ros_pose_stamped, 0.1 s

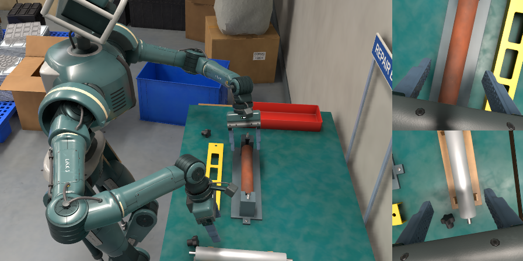R 441 -343 946, 33 1 -94, 3 -100 0, 75. L 525 31 928, 13 -38 -92, -99 1 -14, 75. Base. Camera 450 -1125 1827, -7 81 -59, 100 8 0
right_pose: {position: {x: 0.4414, y: -0.3434, z: 0.9461}, orientation: {x: -0.986, y: -0.015, z: -0.168, w: 0.002}}
right_gripper: {position: 0.0748}
left_pose: {position: {x: 0.5247, y: 0.0312, z: 0.9284}, orientation: {x: 0.680, y: -0.705, z: 0.182, w: 0.087}}
left_gripper: {position: 0.0754}
base: {forward: 0.0000, left: 0.0000, turn_left: 0.000}

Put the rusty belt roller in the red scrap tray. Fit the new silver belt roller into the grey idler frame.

right_pose: {position: {x: 0.4419, y: -0.3517, z: 0.9481}, orientation: {x: -0.986, y: 0.002, z: -0.168, w: -0.002}}
left_pose: {position: {x: 0.5257, y: 0.0263, z: 0.9164}, orientation: {x: 0.680, y: -0.704, z: 0.184, w: 0.086}}
base: {forward: 0.0000, left: -0.0001, turn_left: 0.000}
